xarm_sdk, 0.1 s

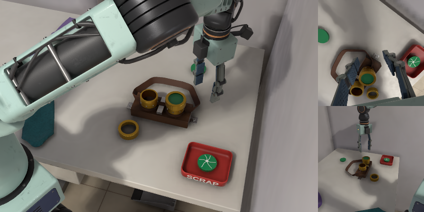R 565 -128 114, -2 0 -100, -32 -95 1, 66. Base. Camera -31 -460 816, 50 42 -76, 65 -76 1
arm.set_servo_cartesian([564.9, -127.6, 114.4, 179.7, 0.8, -18.7])
arm.set_gripper_position(403)
base.move(0.0, 0.0, 0.0)

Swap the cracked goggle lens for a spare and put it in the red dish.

arm.set_servo_cartesian([605.4, -95.1, 114.4, 179.9, 0.4, -15.6])
base.move(-0.2, 0.0, 0.0)
